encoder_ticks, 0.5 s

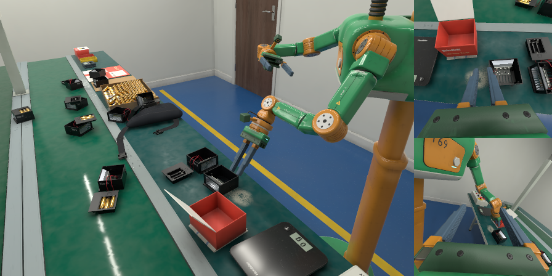R joints 49 45 -51 74 -33 92 -109, 320 -61 314, -37 93 -7, 87 37 32, 80. L joints 24 35 -46 99 1 -96 -86, 411 287 93, 38 52 -76, 81 -59 0, 19. Torso joints 864. Camera 270 1046 640, 26 -83 -49, -96 -28 -4
2608,2554,1471,2894,1673,3093,808,80,2326,2444,1528,3179,2059,959,1066,19,864

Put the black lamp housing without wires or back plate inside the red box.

2608,2555,1471,2894,1674,3093,807,80,2350,2385,1506,3147,2040,939,1075,19,864
